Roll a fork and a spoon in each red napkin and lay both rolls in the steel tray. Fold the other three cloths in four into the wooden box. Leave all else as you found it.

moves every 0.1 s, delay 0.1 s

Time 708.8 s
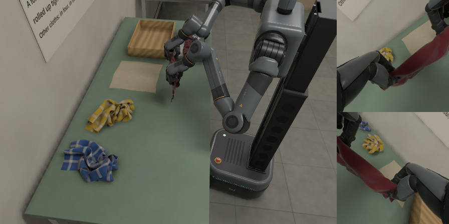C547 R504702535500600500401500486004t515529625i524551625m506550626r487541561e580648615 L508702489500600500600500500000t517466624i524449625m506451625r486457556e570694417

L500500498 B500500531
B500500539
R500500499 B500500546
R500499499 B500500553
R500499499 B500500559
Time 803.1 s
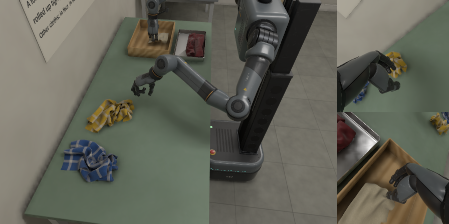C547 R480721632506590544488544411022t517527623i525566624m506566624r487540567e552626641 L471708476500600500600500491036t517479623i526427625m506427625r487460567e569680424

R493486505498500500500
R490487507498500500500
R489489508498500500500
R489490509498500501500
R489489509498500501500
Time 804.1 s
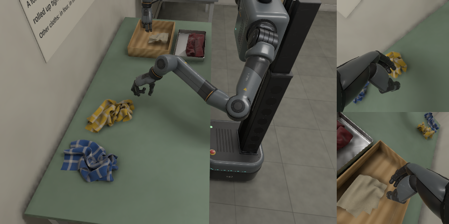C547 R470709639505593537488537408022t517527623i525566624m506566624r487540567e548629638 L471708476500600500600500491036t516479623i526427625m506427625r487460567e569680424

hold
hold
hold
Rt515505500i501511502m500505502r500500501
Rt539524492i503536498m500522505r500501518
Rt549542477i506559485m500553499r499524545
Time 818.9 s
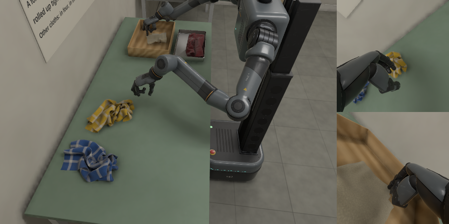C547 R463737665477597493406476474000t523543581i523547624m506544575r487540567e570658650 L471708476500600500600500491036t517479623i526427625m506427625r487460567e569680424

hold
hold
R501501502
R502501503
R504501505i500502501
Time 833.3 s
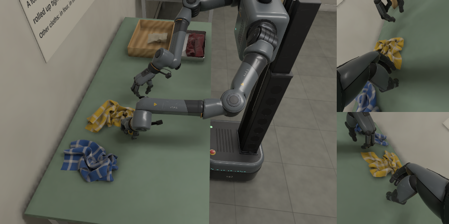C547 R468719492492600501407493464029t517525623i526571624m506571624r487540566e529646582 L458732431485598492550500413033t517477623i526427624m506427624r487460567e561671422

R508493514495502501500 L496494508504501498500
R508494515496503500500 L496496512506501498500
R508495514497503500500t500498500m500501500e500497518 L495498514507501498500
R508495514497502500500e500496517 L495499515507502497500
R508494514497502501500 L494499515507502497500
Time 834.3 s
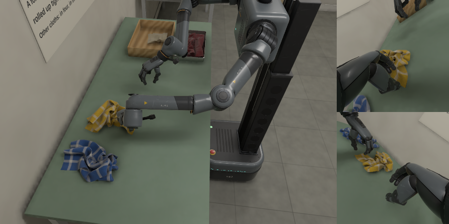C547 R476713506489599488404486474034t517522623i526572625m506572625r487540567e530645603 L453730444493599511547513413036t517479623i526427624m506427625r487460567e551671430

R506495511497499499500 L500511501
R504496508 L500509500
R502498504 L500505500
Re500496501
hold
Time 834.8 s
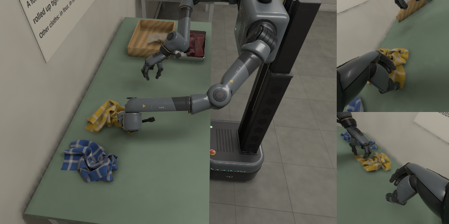C547 R479711511490598483405486474034t517522623i526572625m506572625r487540567e532644610 L453735445493599512547514413036t517479623i526427624m506427625r487460567e549672433

hold
R501500500
hold
L500501501500499500500
L500504502498497499500
L499507503495497497500
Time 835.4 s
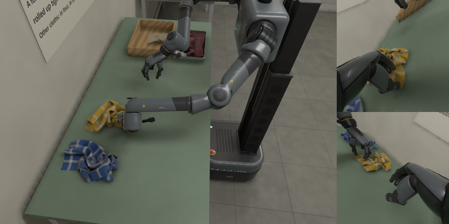C547 R479710511490598483405486474034t517522623i526572625m506572625r487540567e532643610 L453736445494599512548513413036t517479623i526427624m506427625r487460567e550673432

L498508503492498496500
L498506503492499496500
hold
hold
Lt500500501
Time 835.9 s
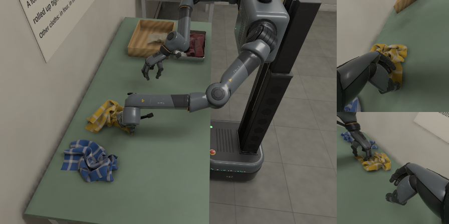C547 R479710511490598483405486474034t517522623i526572625m506572625r487540567e532643610 L453738446499600501550502414037t517480623i526427624m506427625r487460567e548672434

hold
Lt500495500i500504500m500505500
L500502502
L499502503t500495500i500504500m500505500
L499502503t500496500i500504500m500505500
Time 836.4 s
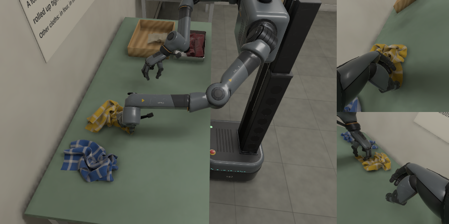C547 R479710511490598483405486474034t517522623i526572625m506572625r487540567e532643610 L453738446499600501550502414029t517476623i526430624m506431625r487460567e548672434

L499502503t500496500i500504500m500505500
L498502503t500495500i500504500m500506500
L498502503i500504500m500506500
L499502503t500495500i500504500m500506500
L499502503t500495500i500504500m500506500
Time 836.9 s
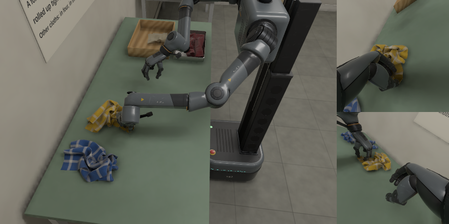C547 R479710511490598483405486474034t517522623i526572625m506572625r487540567e532643610 L452738448499600501550502414017t516471624i525436624m506439625r487460567e547672434

L499502503t500495500i500504500m500506500
L499502502t500495500i500504500m500506500
L499502502t500494500i500504500m500506499
L499502502t500494500i500504500m500506499
L499502503t501494500i500505500m500505500
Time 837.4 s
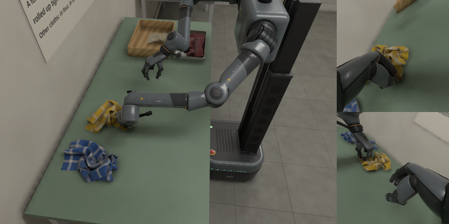C547 R479710511490598483405486474034t517522623i526572625m506572625r487540567e532643610 L451738449499600501550502414002t516464624i524442625m506449625r487460567e547672435

L499502502t501493500i500505500
Lt501497499i499505500
L500503501i499506500
Lt500495499
Lt501488497i500503498m500504497r500500499
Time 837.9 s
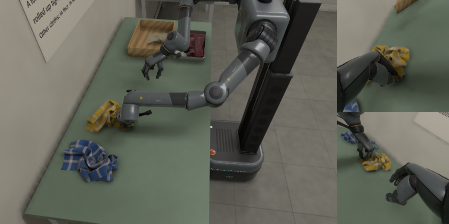C547 R479710511490598483405486474034t517522623i526572625m506572625r487540567e532643610 L451738450499600501550502414000t517464625i524448625m506451626r487460567e546672435

Lt501483495i500504497m500506496r500500497
Lt502479493i500506497m500509495
L500502499t502476492i499509496m500511495r500500497
L500498500t503470489i499512495m500514493r500500497
L500494500t503471488m500514492r500500497
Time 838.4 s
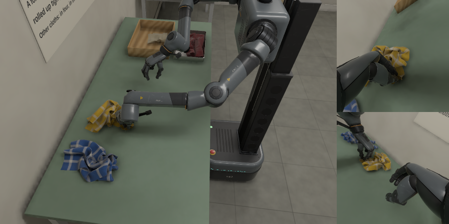C547 R479710511490598483405486474034t517522623i526572625m506572625r487540567e532643610 L451738450499600501550502414000t517462625i524448625m506450626r487460563e546672435

L500488500t503471488r500500497
L500483499r500500497
L501482500
L501484500r500499498e502493492
L500487500r500499498
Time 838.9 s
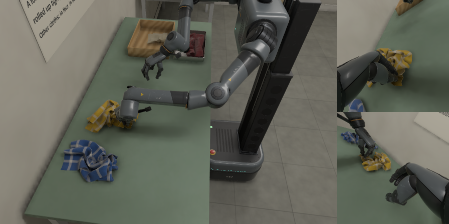C547 R479710511490598483405486474034t517522623i526572625m506572625r487540567e532643610 L451731450499600501550502414000t517460625i524448625m506450626r487459559e548671433

L500491500i499513494
R500500500 L500495500r500499499
hold
Lr500499499
hold
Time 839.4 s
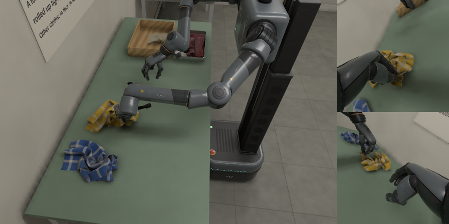C547 R479710511490598483405486474034t517522623i526572625m506572625r487540567e532644610 L451727450499600501550502414000t517460625i524447625m506450626r486457556e548669431

hold
L501491502501500500500
L502480504502499501500
L504469506502498502500
L505461508503498502500
L505457509504498502500
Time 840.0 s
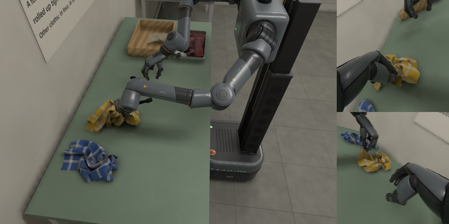C547 R479711511490598483405486474034t517522623i526572625m506572625r487540567e532644610 L451717452497600504552505415000t517460625i524447625m506450626r486457556e551668428

L505457508504498502500
L504457508503498502500
L504458509503498501500
L505457509504498501500e503487492
L505457508504498502500e505486491
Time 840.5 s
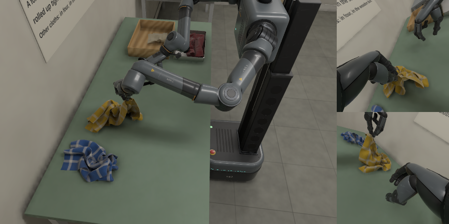C547 R479711511490598483405486474034t517522623i526572625m506572625r487540567e532644610 L453694457493599510555512417000t517459625i524447625m506450626r486457556e555663422

L506458509504498502500
L507459511504498502500
L510460513503499502500
L512461515503498502500
L514462516503498502500t500503500i500502499m500494501r500500501
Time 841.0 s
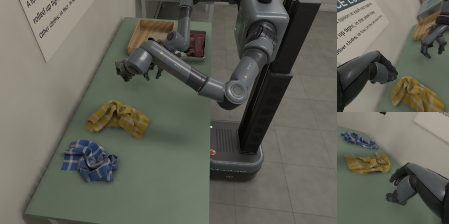C547 R479711511490598483405486474034t517522623i526572625m506572625r487540567e532644610 L458669464488598516558520421000t517455623i524447625m506455624r486457556e558655417

L515463517504498502500r500501505
L515462517504498503500r500502507
L514462516503499503500t501486495i499510497m500504498r500501503
L514462517503499502500t501488496i499509497m500504498r500499497
L514462517504498502500t500498499i500503499m500499500r500500497e501487497
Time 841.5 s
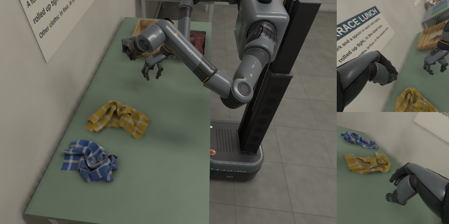C547 R479711511490598483405486474034t517522623i526572625m506572625r487540567e532644610 L465649473482596521559528424000t517456623i524447625m506452623r487458560e560650415

L514463517504498502500t500501500i500502499m500497501r500500499
L514464516503498502500r500501503
L512470513503499502500t500498499i500503499m500499500
L508479509502499502500
L504489505
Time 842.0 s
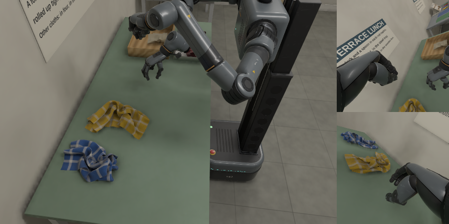C547 R479710511490598483405486474034t517522623i526572625m506572625r487540567e532644610 L471632480478594526560534428000t517457623i524446625m506450624r487459562e560645414

Lm500499501
hold
L500500500
L500501499t500499499i500502499
L499510496500502499500t499507501i500495501m500491502r500500501
L498521491498504499500t499522501i501485501m500479502r500500503
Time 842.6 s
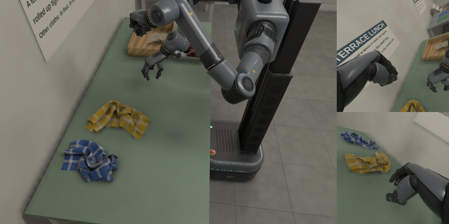C547 R479711511490598483405486474034t517522623i526572625m506572625r487540567e532644610 L472631480478594526560534428000t517457623i524446625m506450624r487459562e560645414

L497534485497506498500t499530501i502476501m500471501r500501505
L496543481496507498500t500524499i502477499m500479499
L495547479495508498500t500513499m500488499r500500502
L495547479495508497500
L496547480495508497500t500501500i500499500
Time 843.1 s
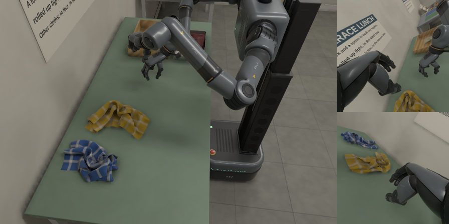C547 R479710511490598483405486474034t517522623i526572625m506572625r487540567e532644610 L470655470485596522551526418053t516488623i527418625m506419625r487460567e563654414

L496548479495508498500e503510501
L496548479495508498500
L495547479495508497500m500501500
L495547479495508497500t501499500
L496547480495508498500
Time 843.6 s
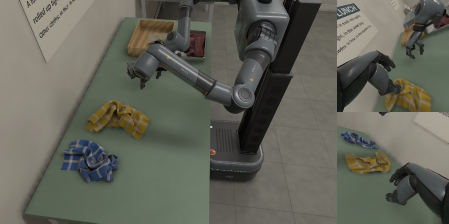C547 R479710511490598483405486474034t517522623i526572625m506572625r487540567e532644610 L468678460492598516539518410053t516488623i527418625m506419625r487460567e563658415

L496547480495508498500
L496546480495508498500
L496543482496508498500
L496540485497507499500
L496536488498506500500
